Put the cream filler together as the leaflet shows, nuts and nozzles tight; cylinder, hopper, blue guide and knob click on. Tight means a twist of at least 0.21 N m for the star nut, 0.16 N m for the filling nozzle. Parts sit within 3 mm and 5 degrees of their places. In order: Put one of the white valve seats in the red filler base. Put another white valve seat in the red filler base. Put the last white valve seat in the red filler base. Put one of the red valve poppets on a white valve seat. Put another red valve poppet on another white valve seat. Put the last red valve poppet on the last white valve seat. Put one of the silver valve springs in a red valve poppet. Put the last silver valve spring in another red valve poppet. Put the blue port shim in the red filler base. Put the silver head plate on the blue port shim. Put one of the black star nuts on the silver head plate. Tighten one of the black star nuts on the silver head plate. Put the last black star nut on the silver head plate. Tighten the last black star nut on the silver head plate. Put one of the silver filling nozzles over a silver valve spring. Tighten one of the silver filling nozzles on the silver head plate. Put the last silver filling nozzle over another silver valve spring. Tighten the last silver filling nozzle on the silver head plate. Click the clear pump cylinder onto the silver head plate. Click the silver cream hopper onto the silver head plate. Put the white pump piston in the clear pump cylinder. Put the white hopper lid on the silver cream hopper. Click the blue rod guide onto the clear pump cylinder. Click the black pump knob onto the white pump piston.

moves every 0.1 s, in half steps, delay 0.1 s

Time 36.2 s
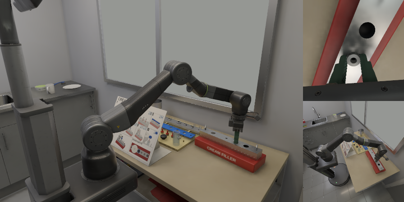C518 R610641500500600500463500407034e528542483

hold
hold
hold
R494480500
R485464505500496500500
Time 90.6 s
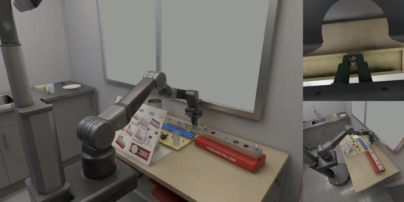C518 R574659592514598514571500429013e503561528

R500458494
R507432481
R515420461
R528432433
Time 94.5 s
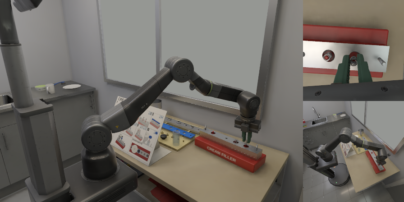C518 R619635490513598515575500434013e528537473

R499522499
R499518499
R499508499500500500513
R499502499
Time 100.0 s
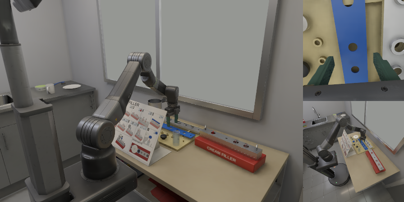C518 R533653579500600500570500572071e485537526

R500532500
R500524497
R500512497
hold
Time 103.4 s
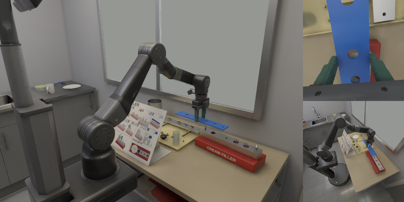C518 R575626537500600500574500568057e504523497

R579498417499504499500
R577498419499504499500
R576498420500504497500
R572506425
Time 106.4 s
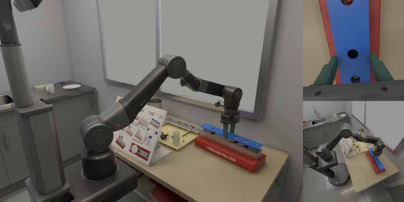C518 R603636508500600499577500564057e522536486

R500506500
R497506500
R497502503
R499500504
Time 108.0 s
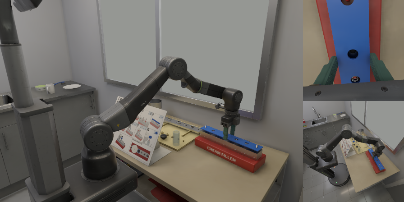C518 R603638508500600499577500564057e523537487

hold
R497504500
R497510500
R497510500
R497506500501500499513
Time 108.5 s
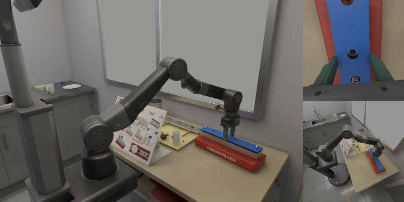C518 R603640508500600499577500564057e523538487

R497502500
R497500500
R497498500
hold
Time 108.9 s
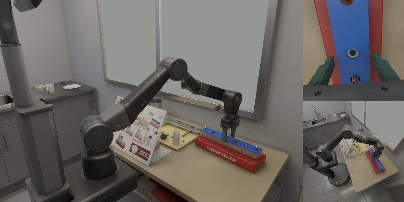C518 R603641508501600500577500564070e523538487

hold
R497480500
R497462500
R496442502
R489436506
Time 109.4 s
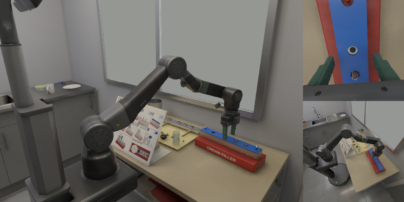C518 R603634508501600500577499564070e521535486

R465450531500498500500
R439476555
R424498574497496500500
R421510577
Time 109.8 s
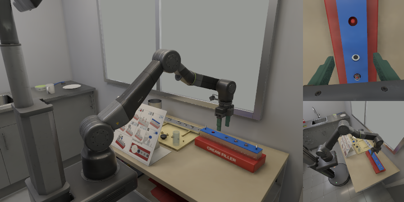C518 R592628518501600499576500565070e513528490

R421518580500496500500
R426518581
R429518584501496501500
R431518587
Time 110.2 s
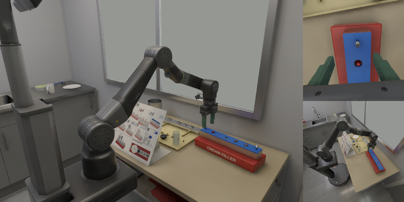C518 R577632536501600499574500567070e505526499

R434518589500496500500
R437518592
R442518593500496500500
R446518595
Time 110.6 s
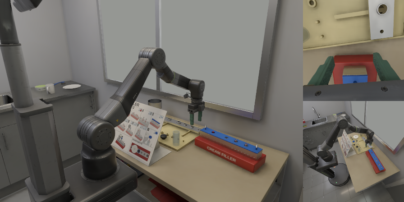C518 R564636556501600499573500569070e499530510

R452518597503496500500
R456518599
R460518600501496501500
R462520601
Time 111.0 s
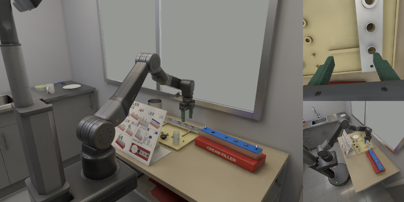C518 R554640578500600499571500571070e494539521

R464524596
R470526581503498500500
R481528551
R492528520
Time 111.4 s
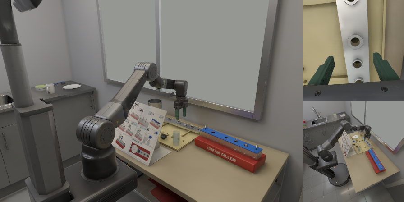C518 R548646595500600500570500572070e491551531

R497518503
R500506497500498500500
R500498497
R500498497500500500500
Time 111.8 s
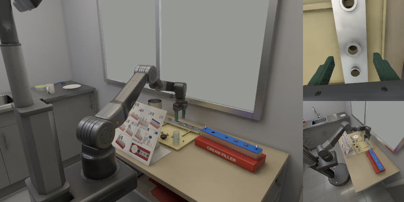C518 R548649596500600500569500572070e491553532

hold
R500508497
R500520497
R500532497
R500536497
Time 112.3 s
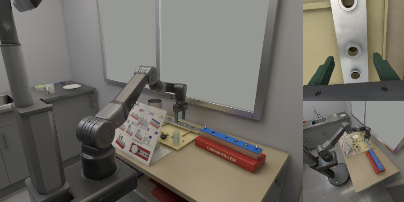C518 R548653596500600500569500572070e492555532

R500534497
R500524497
R500510497
hold
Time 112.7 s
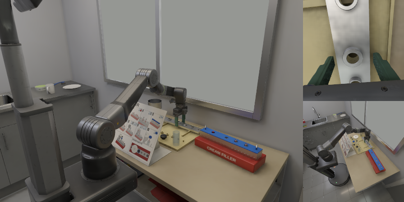C518 R548659595500600500569500572070e493558533

hold
R499498499500500500460
R499498499500500500460
R500500497500500500460
R500498497500500500460
R500498497500500500490
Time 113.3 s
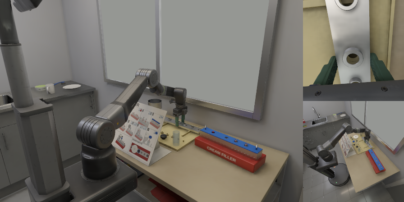C518 R548659595500600500569500572058e493558534

R500498497501500499490
R500498497500500500490
R500498497500500500500
hold
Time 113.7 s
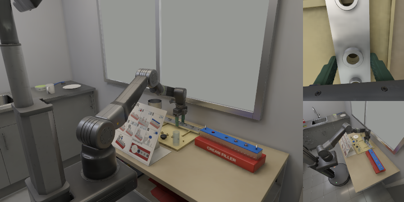C518 R548659595500600500569500572058e493558533

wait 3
R500482497
R501462496
R511428488
R525406474
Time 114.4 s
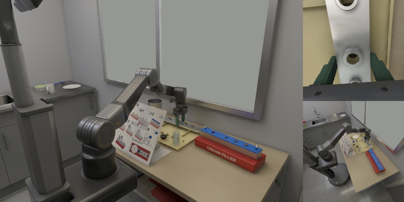C518 R548654595500600500569500572058e492554532

R548418452500502500500
R566444433500504500500
R574464425
R574468422500504500500
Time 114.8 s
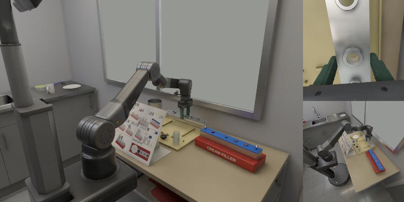C518 R559640584500600500571500571058e498546523

R571470416500504500500
R570468415
R566468413500504500500
R560470411
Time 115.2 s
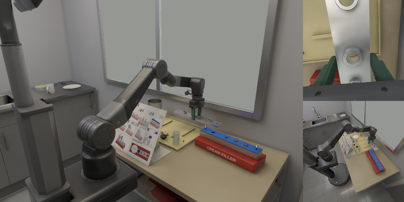C518 R575635567500600500572500570058e506542514

R557470408500504500500
R556468407501504499500
R550470404
R546470403499504499500
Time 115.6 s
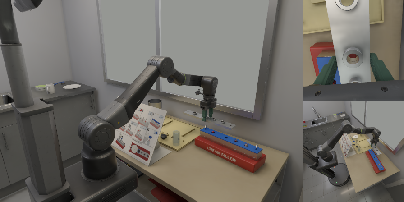C518 R587630547500600501574500568058e512537503

R541468401
R540470400500504500500
R536470399500504500500
R533476399500504500500
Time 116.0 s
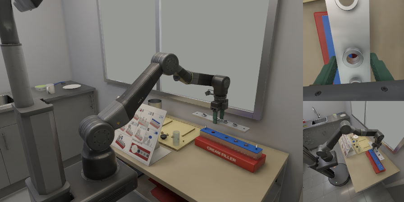C518 R597624526500600501575500566058e516532492

R526502412
R521530432499502499500
R510540463
R501530487
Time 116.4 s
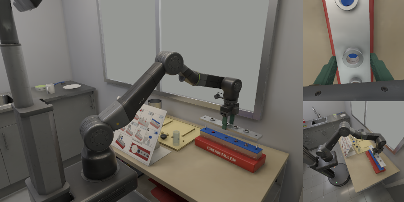C518 R603627509500600500577500564058e520533485

R496512502
R496500502
hold
hold
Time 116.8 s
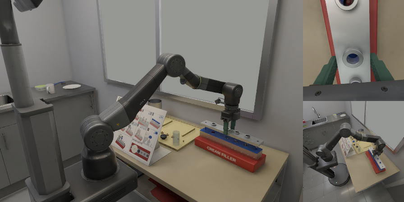C518 R603631508501600500577500564058e521534486

R497500500
R496504499
R494504497
R496502496
R499498501
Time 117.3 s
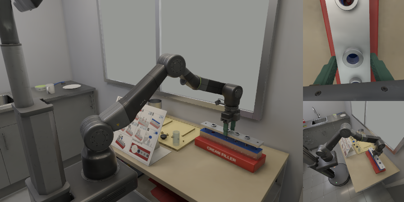C518 R603633508501600500577500564058e521534486

R502498504
R497498503500500500500
R491496497
R491498497
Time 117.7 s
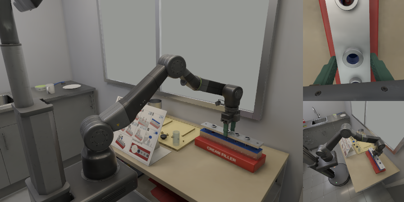C518 R603634508500600500577500564058e521535486

R496502499
R497508500
R500508500
R500504500
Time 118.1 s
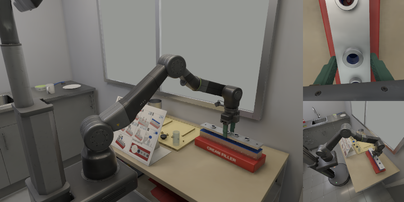C518 R602636508500600500577500564058e522536486

R499500501
R497498503
R499496504
R494494500
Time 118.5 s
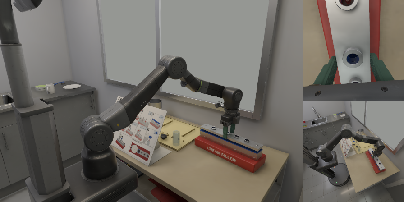C518 R603637509500600500577500564058e522537487

R493494496
R497494497
R501494501
R500494500
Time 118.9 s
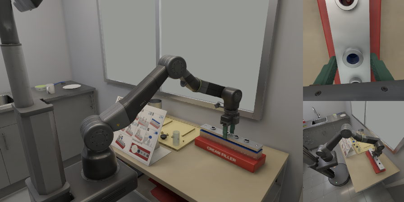C518 R603637508500600500577500564058e522536486

R496494496
R497494497
R501494501
R500496503
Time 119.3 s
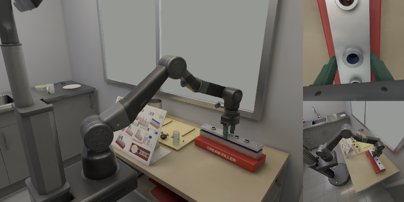C518 R603637508500600500577500564058e522536486

R497498500
R496498499
hold
hold
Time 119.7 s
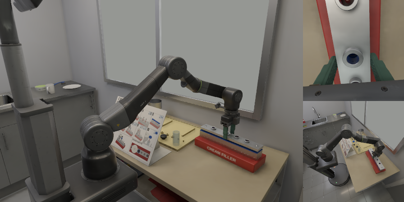C518 R603638508500600500577500564058e522536486

hold
R497498500
R497504500
R497506500
R497506500500500500512
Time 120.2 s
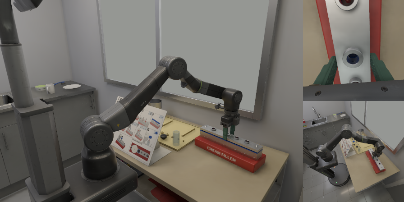C518 R603639508500600500577500564058e523537487

hold
hold
hold
hold
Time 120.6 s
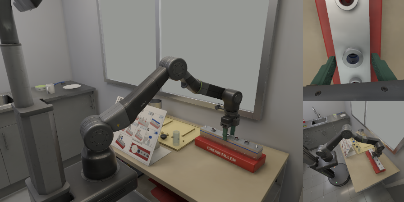C518 R603639508500600500577500564070e523538487

hold
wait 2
R497482500
R496462502
R492440503
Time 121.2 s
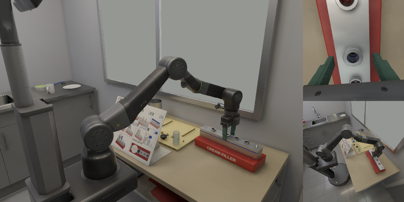C518 R603636508500600500577500564070e522536486

R482434510500500500497
R454446534
R426470557500498500500
R411484567
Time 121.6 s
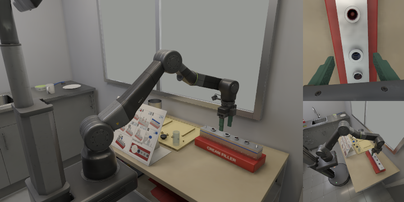C518 R594625515500600500576500564067e514527488

R410490566500498500496
R410492566500498500500
R411494567500498500497
R410494569500498500500
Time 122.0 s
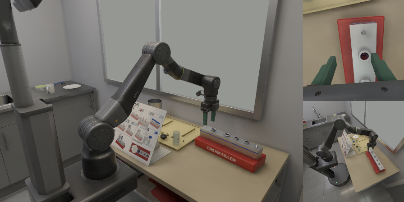C518 R575624530501600500576499565060e502520494

R410494569
R411492567501496501500
R411492567501496501495
R410494566
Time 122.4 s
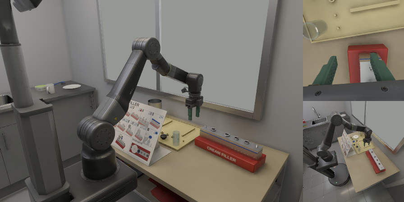C518 R556623545501600500574499567055e491516499

R410494566500498500500
R411492567
R411494567500498503495
R413496566500498503500
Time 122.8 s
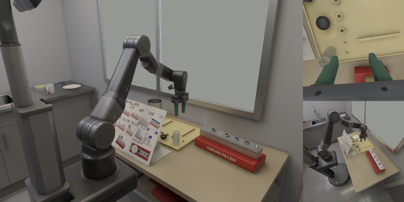C518 R537622559500600500573500568050e481514505

R413494566500498500500
R410492566
R410494566501498501496
R413500566501496501500
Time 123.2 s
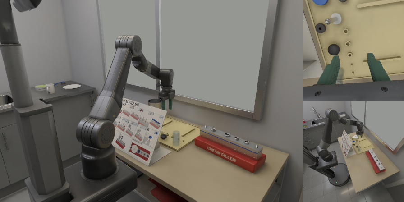C518 R518621574500600500573500569046e471514511

R415510563
R422532559
R432556551500498500497
R451582537
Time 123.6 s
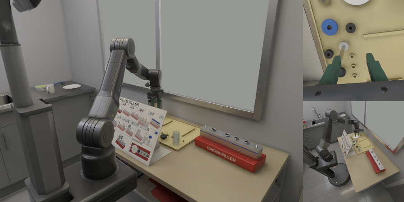C518 R502628587501600499571500570043e464519519

R471598519
R487600505
R497592500
R500568497
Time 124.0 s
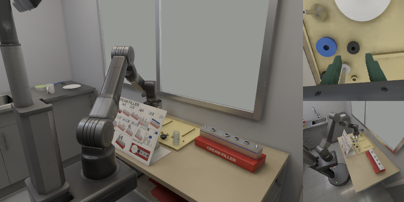C518 R498649590500600499571500570043e464530529

R500542497
R500518497
hold
hold
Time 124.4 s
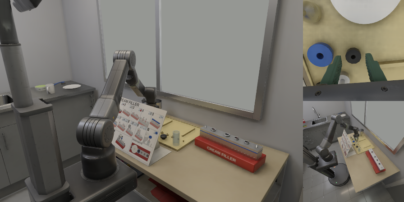C518 R498655590500600500571500570043e464533531

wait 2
R501498496
R503498494
R503498494
hold
